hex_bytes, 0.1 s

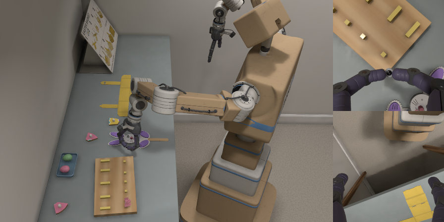R 288 1062 1600, 0 100 0, -43 0 -90, 126, tips 0 -74 146, 0 74 147. L -125 1246 1099, -21 94 -27, -77 1 64, 8, tips 0 13 130, 0 -11 131. Base. Camera 1327, 3 68 73, 100 -4 0

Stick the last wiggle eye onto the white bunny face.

8007FA8018008008000008008008008008008007318D07D5800800800FFF800800800800800800800800800
